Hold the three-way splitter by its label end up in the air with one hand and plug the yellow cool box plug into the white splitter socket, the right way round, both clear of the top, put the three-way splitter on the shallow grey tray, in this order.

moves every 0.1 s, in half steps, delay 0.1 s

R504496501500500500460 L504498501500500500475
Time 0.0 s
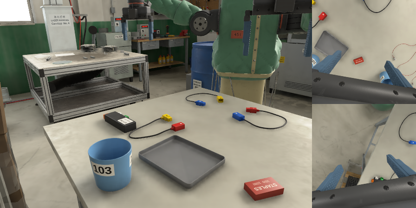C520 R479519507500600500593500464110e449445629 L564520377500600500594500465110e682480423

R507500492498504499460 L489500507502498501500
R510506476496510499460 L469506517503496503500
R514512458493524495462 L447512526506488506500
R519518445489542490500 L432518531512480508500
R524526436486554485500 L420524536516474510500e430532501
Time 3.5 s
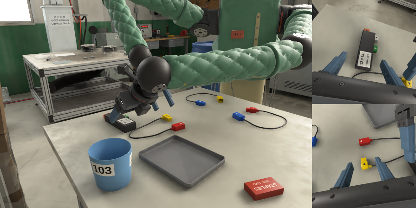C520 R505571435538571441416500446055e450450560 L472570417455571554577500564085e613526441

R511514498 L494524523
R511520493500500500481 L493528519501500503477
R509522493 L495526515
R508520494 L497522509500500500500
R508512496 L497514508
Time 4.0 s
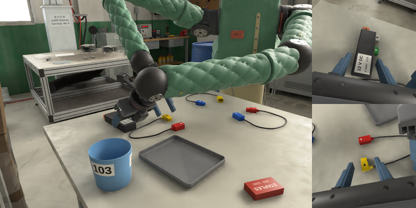C520 R506576433538571441416501446041e450453556 L470577422454570554577500564062e613531442

R504506499 L500508506
L503502503
R504498501
R504496499499500502464 L504496501500500500460
L504496501500500500460
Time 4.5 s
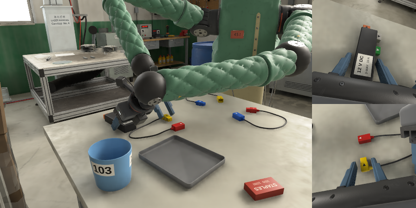C520 R507578433538571440416500446036e450454554 L470580422455571554577500564062e611532443

R504496501 L504496501500500500460
L504496501499500502460
L503496503499500502490
L503496503500500500490
L502496501500500500490
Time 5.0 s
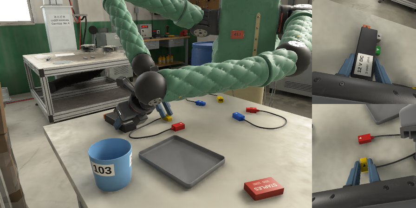C520 R507578433538571440416500446019e450454554 L470580422454571554577500564045e612532443

hold
hold
L503496503
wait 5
R504496501 L505492504
L507492505
R506494502
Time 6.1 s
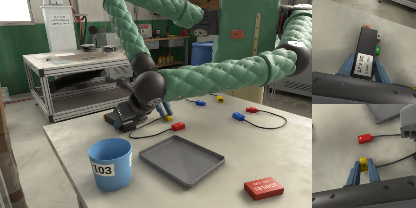C520 R507578433538571440416500446019e450454554 L470580422455571554577500564045e612532443

hold
R504496501
hold
R502488501 L504482501
R500474500 L504466499e478482509
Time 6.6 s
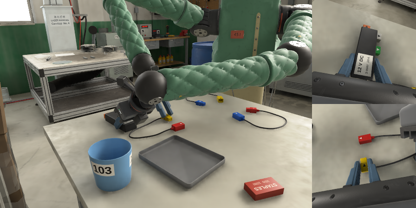C520 R507578433538571440416500446019e451454554 L470579422455571554577500564045e612532443

R495460502499502497500 L507444492498494499500
R489448502499506496500 L512430483495488496500
R474440502497516490500 L518416466490472492500
R460438499497528484500 L526410450483454488500e539424467
R444444497495534479500 L536412434480444485500
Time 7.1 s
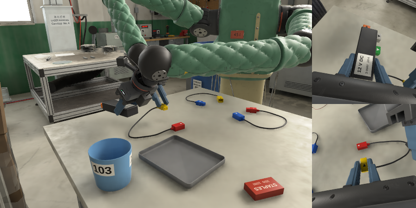C520 R502567433537568436412504453019e450449561 L472563417450576543566501575045e618523437

R432448493495536477500 L538418426478442484500
R419460489495538477500 L540432423476440483500
R418468480495538477500 L539448429478442484500e507408498
R415470464493540477500 L536462440482450485500e494424506
R416472450494542475500 L527474459487464489500e486456510
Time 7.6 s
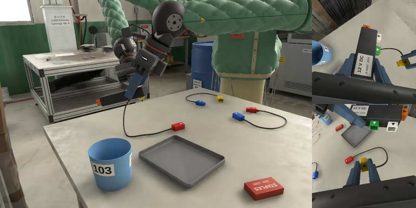C520 R482556429526558423404523485019e446451574 L482547398451587499520512597045e631495430

R432476438496532482500 L515488480492480493500
R453482435498516493500 L509494493
R477484443
R491488459
R499488472 L502494505499500502500
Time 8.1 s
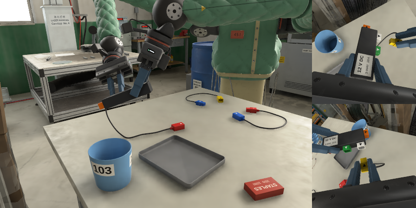C520 R468552413518554418406533501019e446454568 L484545393456589489508516598045e632487431

R500492481 L503494503
R502492488
R501492490
hold
hold
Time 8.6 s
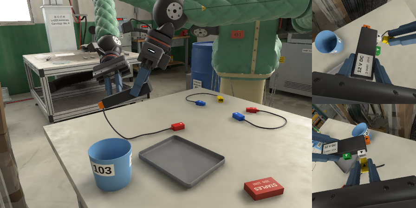C520 R467551409518554418406533501019e447454564 L484545394456589489508516598045e632487431

R504496501
R504496501
hold
R504494499500502500500
R505492493
R505490491500502500500
R503492492
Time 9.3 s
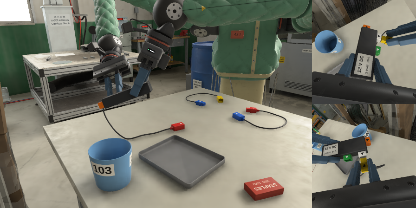C520 R468550408517554418406533502019e448454562 L484545394456589489508516598045e632487431

R502494494 L503496503
R502494494 L502496505502502501500
R501494490497500501500
R502492488 L504496508503504499500
R502494488 L502496511504506499500
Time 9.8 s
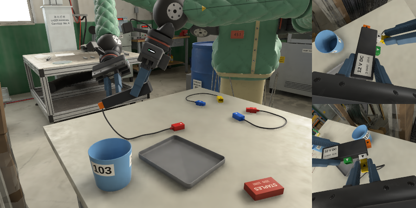C520 R468550406517554418406533503019e448453561 L484545393456589489508516598045e632487431

R502492488 L502496513504508499500
R501492490497502501500 L504496514504510499500
R501490490 L503496516506512500500
R502492488496502501500 L502496518507512498500
R500492487 L502496520507512498500
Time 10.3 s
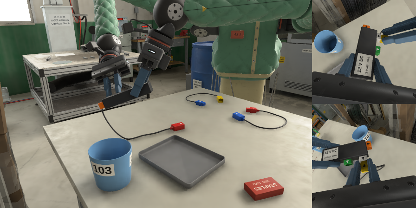C520 R468550405517554418406533503019e448454560 L484545393456589490509515598046e633488431

L501498522507512498500
L502496518
L502496511504508499500
R503492491497502501500 L502494505502502501500
R504494495499500502500 L503494503499498502500
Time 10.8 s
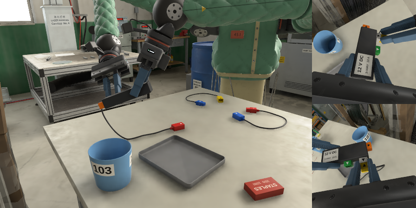C520 R467550404517554417406533503019e448454560 L484545394456589491509515598046e632488431

R504496501 L503494499497496501500
R505496504500500500500
L501494498
R506496502502500501500
hold
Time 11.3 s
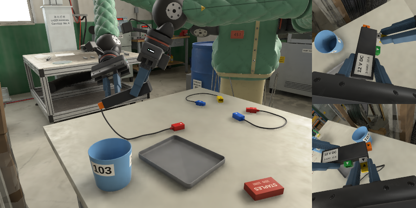C520 R467550404516554417406533503019e448454559 L484545394456589489508516598045e632487431

hold
R505496504500500500517 L503496499
hold
hold
hold
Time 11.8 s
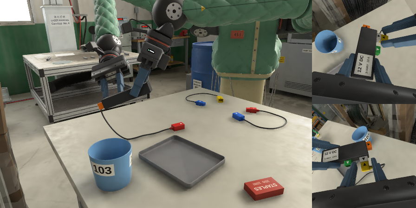C520 R467550404516554417406533503036e449453559 L484545393456589489508516598045e632487431

hold
R502486511 L504494501
R497474527 L503494503
R494458542 L512496496501504503500
R493444551 L524498485504510506500
R496436549 L542506466509520510500e522554486
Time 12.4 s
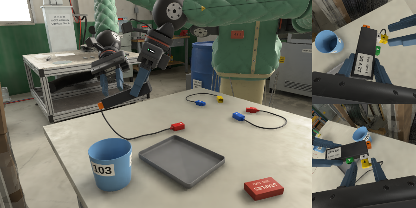C520 R466546409516554417406533503036e449450564 L485545393456589489508516598045e633488431

R497436539 L552514453514530513500e522572484
R497444527 L566526438518538517500
R499456516 L575542431519544519500
R501472509 L579554432521546520500
R501486504 L574562439521544520500
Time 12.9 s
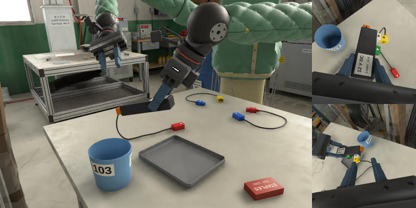C520 R465531418516554417406533503036e450440576 L499551379446583515535506593045e645505426

L565568446519540517500
L552570461514532513500
R503494503 L535562478508518507500
L520548490
L512528496
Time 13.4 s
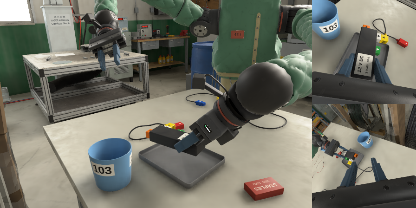C520 R464530418516554418406533503036e451440577 L514569367445571544562499579045e639524429

R504494501 L506508500
Le457494515
hold
R504498501
hold
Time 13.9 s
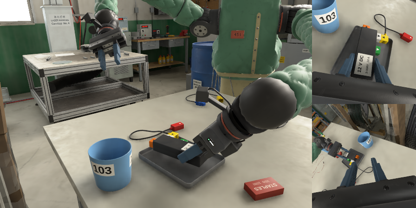C520 R464530418516554418406533503036e451440577 L515573366445571544562499578045e638525429

hold
R504494501
hold
R504494501
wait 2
L503506503499502502500
L503516503499502504500
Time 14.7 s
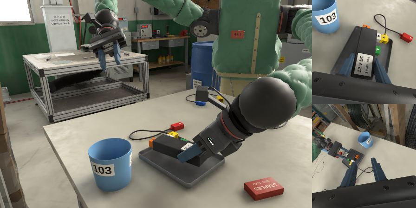C520 R465530418516554418406533503036e451439577 L515573366445571544562499578045e638525429

L502520505
L505516504
L505510504
L505506504500500500518
hold
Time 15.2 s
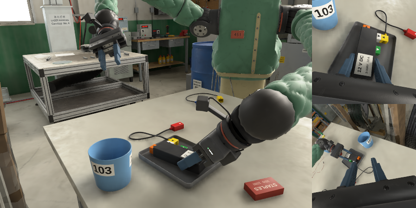C520 R465530418516554418406533503036e451439577 L515579366444570544563501578045e637528430

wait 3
L503496503
hold
hold
L509478499
L515456493
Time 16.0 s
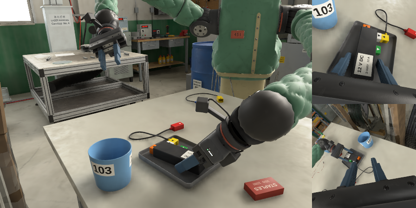C520 R465530418516554418406533503036e451439577 L515579366445570544563500578063e637528430

L521430488
L523418489
L521412488e476452502
L518418491
L513430494
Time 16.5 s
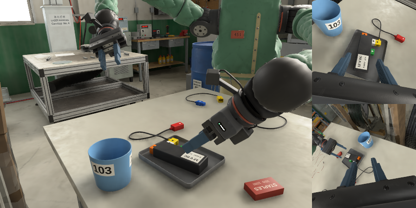C520 R465530418516554418406533503036e451440577 L519561362445571544563500578063e641517427

L509450499
L506472502
hold
hold
hold
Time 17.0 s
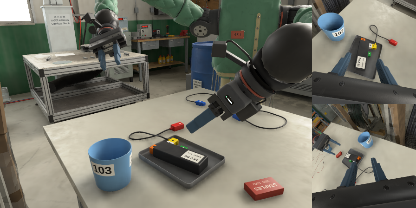C520 R465530418516554418406533503036e451440577 L520552361445571544563500578063e642515427

hold
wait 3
L504496501
hold
hold
hold
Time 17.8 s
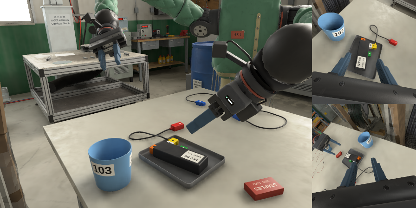C520 R465530418516554418406533503036e451440577 L520552361445570544563500578063e642514427

hold
hold
hold
hold
hold
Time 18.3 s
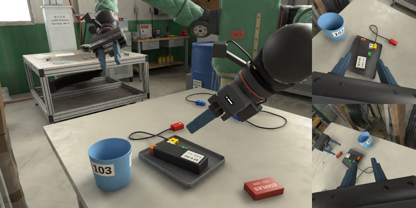C520 R465530418516554418406533503036e451440577 L520552361445570544563500578063e642514427

done
